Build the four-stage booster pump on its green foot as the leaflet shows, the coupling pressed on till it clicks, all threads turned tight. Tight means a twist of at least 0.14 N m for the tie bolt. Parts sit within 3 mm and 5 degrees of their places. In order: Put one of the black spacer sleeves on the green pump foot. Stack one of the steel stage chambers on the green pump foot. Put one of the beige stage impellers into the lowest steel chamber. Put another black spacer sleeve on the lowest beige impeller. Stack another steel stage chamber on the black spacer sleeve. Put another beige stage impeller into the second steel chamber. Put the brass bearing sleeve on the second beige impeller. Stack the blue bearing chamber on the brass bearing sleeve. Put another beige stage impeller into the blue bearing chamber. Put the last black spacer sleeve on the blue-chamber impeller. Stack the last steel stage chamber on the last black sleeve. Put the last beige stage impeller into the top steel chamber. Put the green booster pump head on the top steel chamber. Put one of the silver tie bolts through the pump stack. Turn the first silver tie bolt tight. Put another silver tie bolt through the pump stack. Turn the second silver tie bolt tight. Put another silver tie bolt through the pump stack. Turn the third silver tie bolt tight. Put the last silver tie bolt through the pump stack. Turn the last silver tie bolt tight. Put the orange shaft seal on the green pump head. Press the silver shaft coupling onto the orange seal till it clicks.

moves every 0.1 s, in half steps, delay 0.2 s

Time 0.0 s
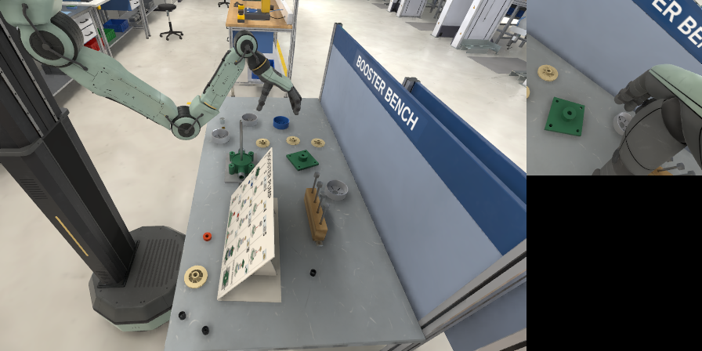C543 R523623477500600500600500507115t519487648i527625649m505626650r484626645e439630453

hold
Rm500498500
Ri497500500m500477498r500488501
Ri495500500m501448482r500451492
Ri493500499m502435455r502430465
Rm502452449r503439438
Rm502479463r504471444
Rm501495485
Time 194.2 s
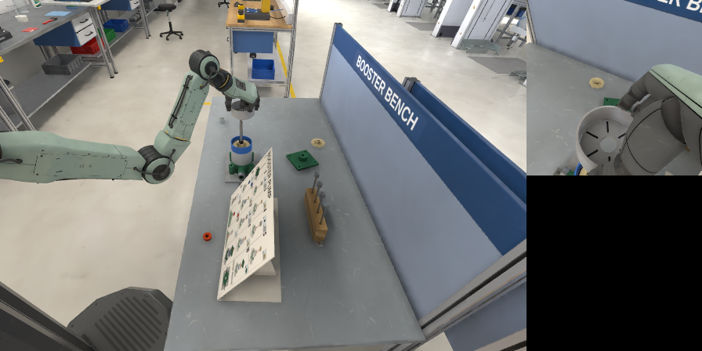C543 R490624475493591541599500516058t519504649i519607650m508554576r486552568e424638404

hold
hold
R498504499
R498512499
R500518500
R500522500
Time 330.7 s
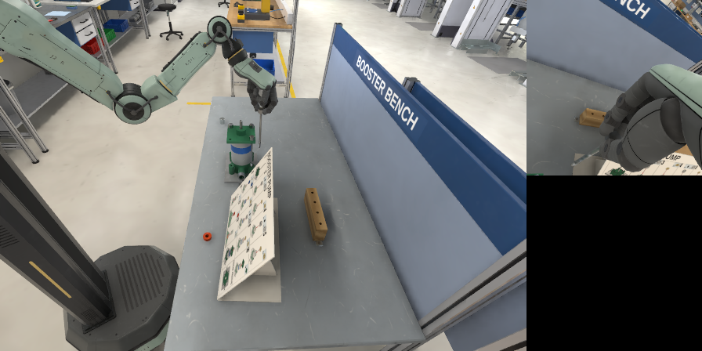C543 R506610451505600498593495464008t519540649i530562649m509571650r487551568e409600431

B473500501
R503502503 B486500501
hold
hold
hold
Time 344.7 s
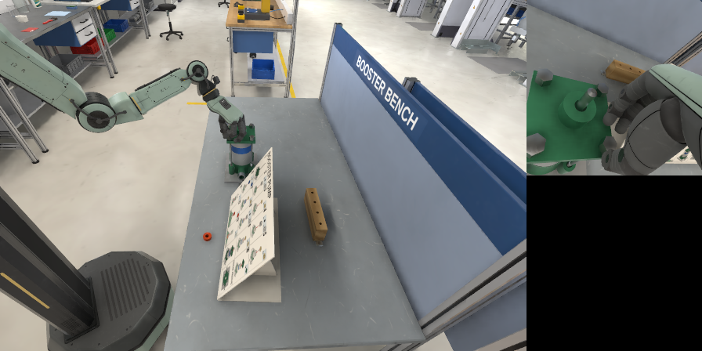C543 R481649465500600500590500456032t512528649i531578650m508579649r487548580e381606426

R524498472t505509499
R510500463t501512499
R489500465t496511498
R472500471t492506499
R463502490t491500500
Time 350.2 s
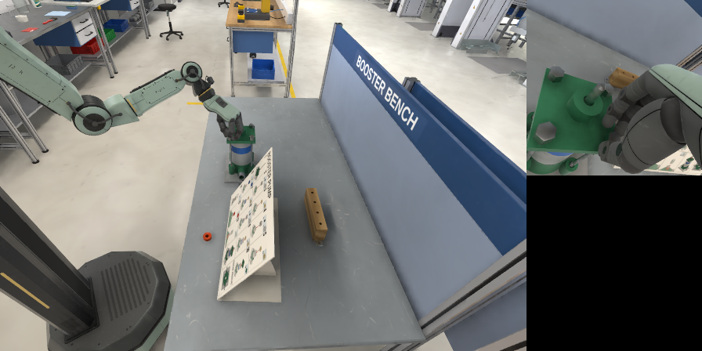C543 R478649466505600498593494463018t520538648i531575650m508574650r487548580e377608425

Ri500496500m500501499
Ri500495500
Ri500495500
Ri500495500
Ri500495500
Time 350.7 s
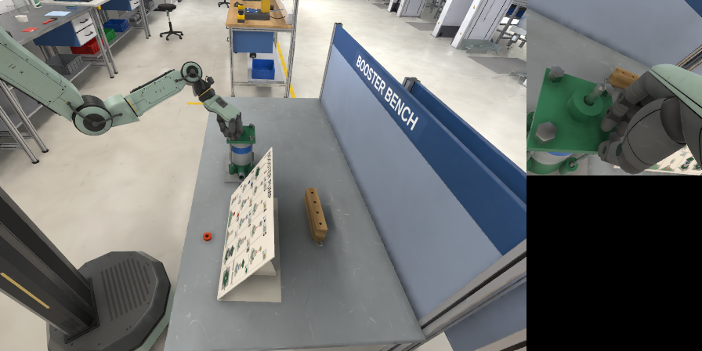C543 R478649466505600498593495462014t520538648i531568650m508574650r487548579e377608425

Rt501511497i499496498m499495498r500500499
Rt503528490i497489494m499487494r500500497
Rt504538484i496484492m499482492r500500496
R501500498500518500500t503529489i497488495m499485494
R505500497500550500500t503531486i498493497m499482492r500500497
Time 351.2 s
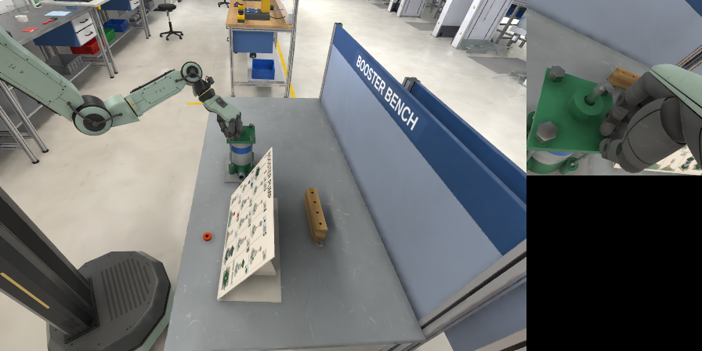C543 R478649467505600498593495463005t520542647i530560647m508572649r487548578e377608425

R506502496500564500500t504537482i498492496m498478489r500500497
R506502496500554500500t506538481i497489494r500500497
R504502495500542500500t507540480i497487494m499475488r500501497
R503500492499540502500r500501497
R499502489499540502500t511540480m502474487r500501497
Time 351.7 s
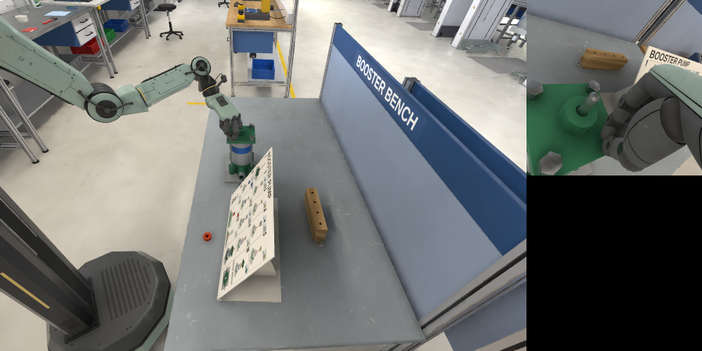C543 R479649467505600497570495429002t516544647i525555646m504574650r487548573e384602433

R501502492500538500500
R500502494499536502500t509541480r500501498
R502502494499528502500
R502502494499522502500
R500502494500516500500t511542479m496472486r500502499
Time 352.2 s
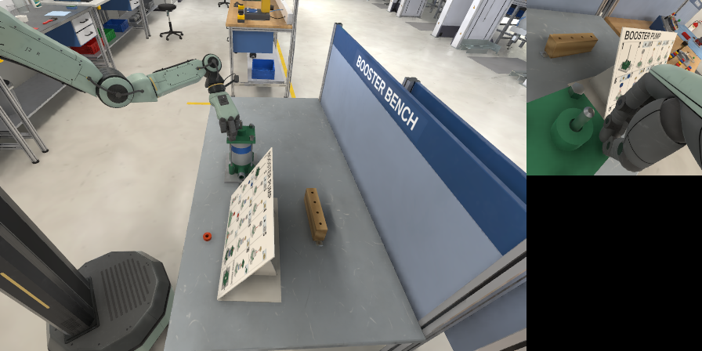C543 R479649466503600495543495410001t516543648i528551645m510574650r487550569e393593440

R500502494500510500500t507525491i499496498m497484493r500501499
Rt501502499i500501500m499498499r500499500
Rt500499500m499500500
Ri500502500r500499501
Rt501501500m500501500
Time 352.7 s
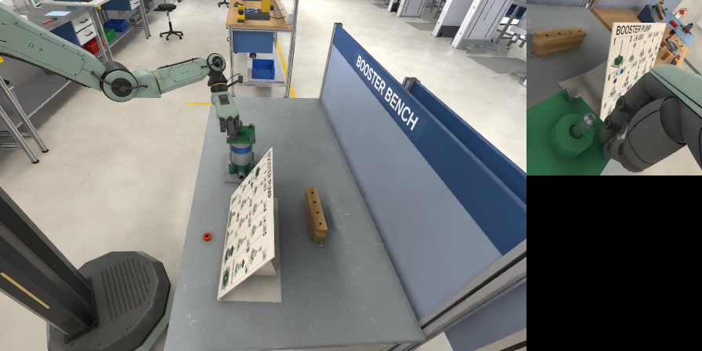C543 R479649466502600495535495407003t514541648i528551645m510575651r487551568e396589442

Rt501501500i501503501
R497502495500502500500t502498499i501507501m500505499
Rt504494500i503521504m499508499r500499505
Rt505492500i503526505r500499506
Rt504495501i504532507m499502500r500499507
R499502497t502499501i501519504m499498500r500499506
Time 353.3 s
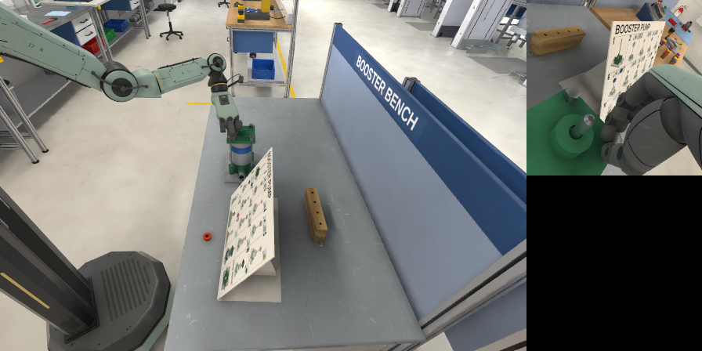C543 R479649466502600495534495406016t517536648i529558644m509582650r487549571e396589442

Ri500504502m499497500r500499505
Ri499497501m500497500
Rt501501500i500495500m500497500
hold
hold
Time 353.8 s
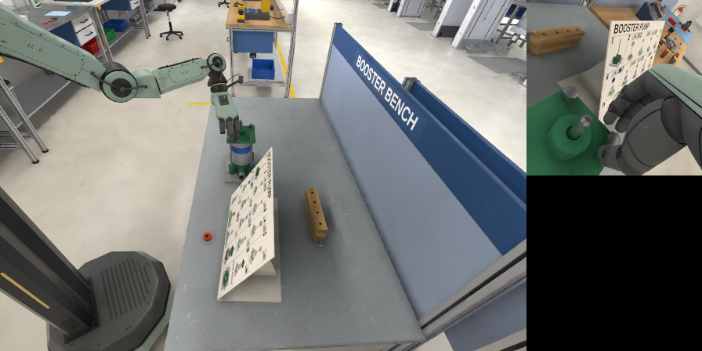C543 R479649466502600495534495406028t519533649i531580650m508581650r487548579e396589442

R500486500
R500466500500496500500t501501500
R496452499500484500500
R491446497500472500500
R487446496498466499500
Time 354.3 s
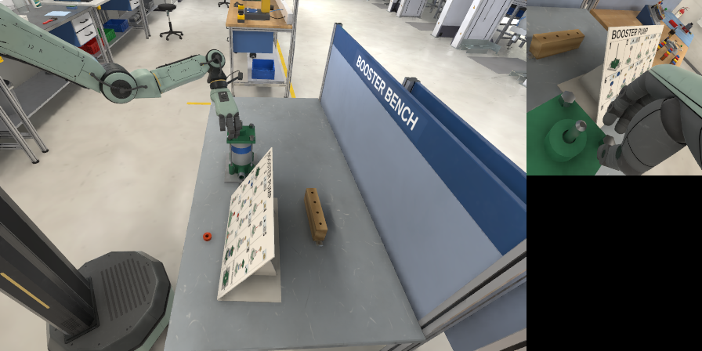C543 R479644466502600496537495407026t520534649i531579650m508579650r487548579e395590442

R489452496498464499500
R497464497500464500500
R503474497500466500500
R511488499500466500500
R514500503500464500500
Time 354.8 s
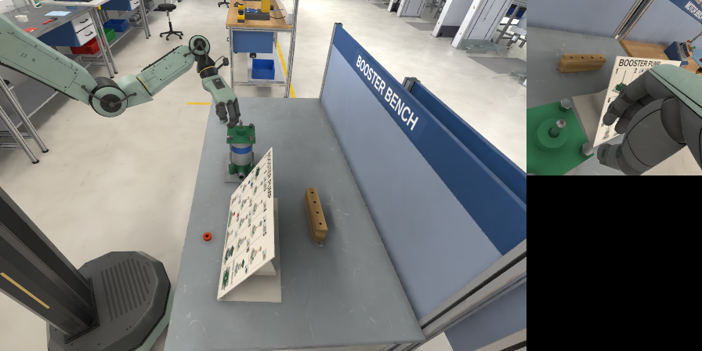C543 R477631465504600496565495424026t520534649i531579650m508579650r487548579e388598436

R518506502500464500500
R521508501500466500500
R521510501500466500500
R520510503501466498500
R520512503501466498500
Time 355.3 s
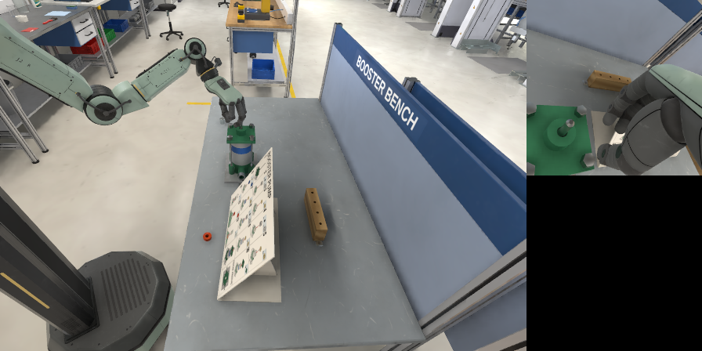C543 R481632465504600497584495447026t520534649i531579650m508579650r487548579e385603431

R520510503500464500500
R522510503500464500500
R523510501503466499500
R521512501503466499500
R521510501501466498500
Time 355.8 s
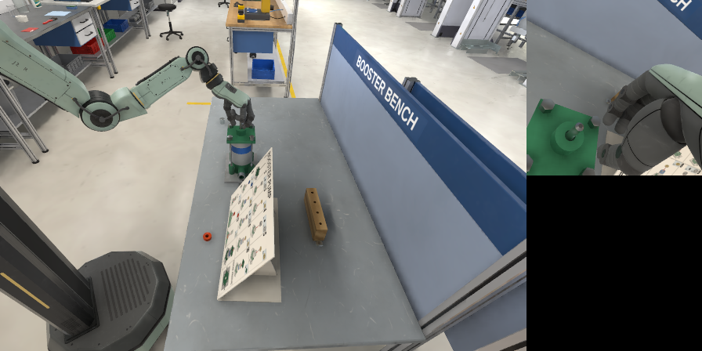C543 R488635466505600498598495481026t520534649i531579650m508579650r487548579e384605425

R521510501500466500500
R520510503502464501500
R523512501502464501500
R523512501501466498500
R521510501501466498500
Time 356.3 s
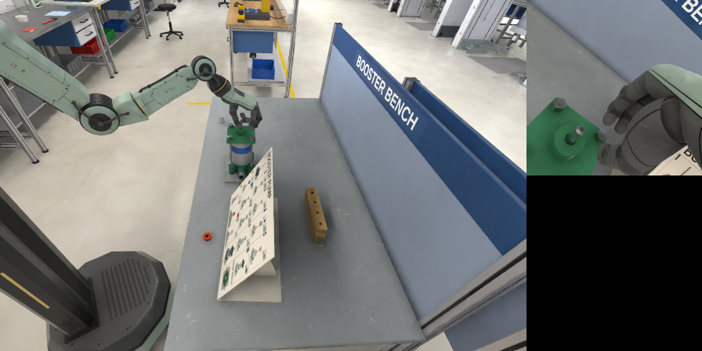C543 R493637467505600500599495511026t520534649i531579650m508579650r487548579e387605421

R520512503502466501500
R516526503502474501500
R509542499500484500500
R504542499
R502530501
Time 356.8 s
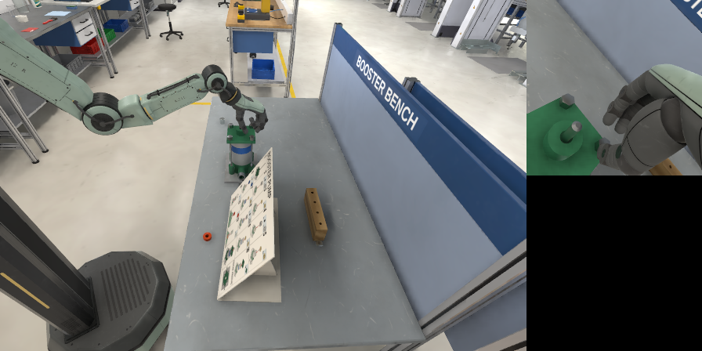C543 R499643468505600502590495542026t520534649i531579650m508579650r487548579e392603418

R498514499
R498504499
R500500500
hold
R500500500500498500500t500499500
R500498500500484500500
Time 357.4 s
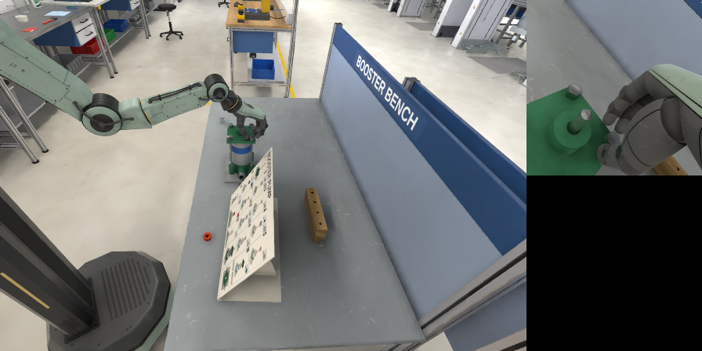C543 R499649468505600502590495544026t520534649i531579650m508579650r487548579e392603417

R498498499500470500500t500501500i500498500m500498500
R499500497502472501500t500503499i499497499
R500504500502480501500t501510498i499494499m500496499r500501498
R500504500500490500500t500501500i500497500m500498500r500500501
Rt499501501i500496500m500495500r500500501
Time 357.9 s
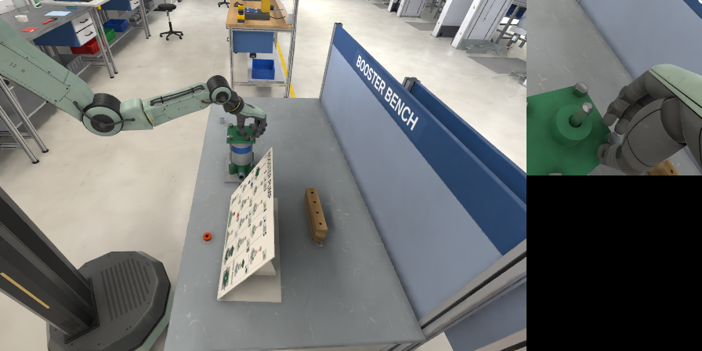C543 R499649468504600503581495558024t520535648i531577650m508577650r487548579e394602416

Rt499495501i500496500
Ri500495500m500495500
Ri500496500m500499500
Ri500496500
Ri500495500
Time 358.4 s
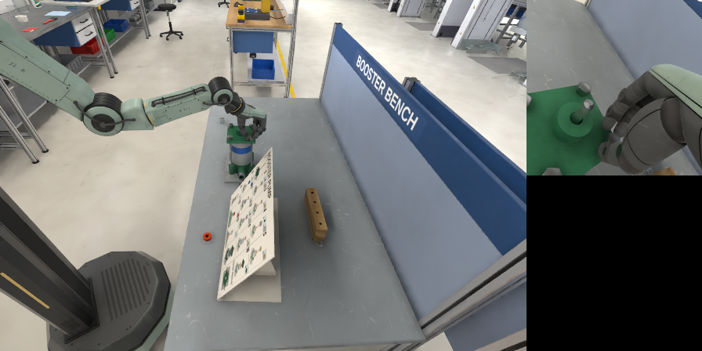C543 R499649468504600503579495561016t520536648i531571650m508572650r487548580e395601415

Ri500495500
Ri500495500
Rt501513497i499495498m499493497r500500499
Rt503530490i497488494m499485493r500500496
Rt505543480i495481489m498478488
